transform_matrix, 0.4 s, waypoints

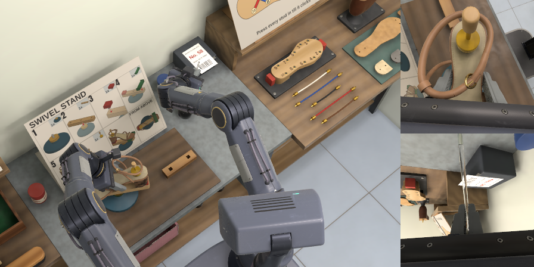R 685 -410 967, 36 -76 -54, 91 42 0, 4. L 529 11 927, -23 -45 -87, -89 45 0, 50. Base. Camera -161 325 2590, 35 -32 -88, -62 -78 4
right matrix: -0.225 0.906 0.359 0.685 0.485 0.424 -0.765 -0.410 -0.845 0.002 -0.535 0.967; gripper: 0.004
left matrix: -0.391 -0.892 -0.226 0.529 -0.772 0.451 -0.448 0.011 0.501 0.000 -0.865 0.927; gripper: 0.050
base: 0.000 0.000 0.000

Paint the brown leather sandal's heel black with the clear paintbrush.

right matrix: -0.241 0.926 0.292 0.682 0.559 0.378 -0.738 -0.406 -0.794 -0.015 -0.608 1.000; gripper: 0.000
left matrix: -0.390 -0.892 -0.227 0.529 -0.773 0.451 -0.446 0.011 0.501 0.001 -0.866 0.926; gripper: 0.033
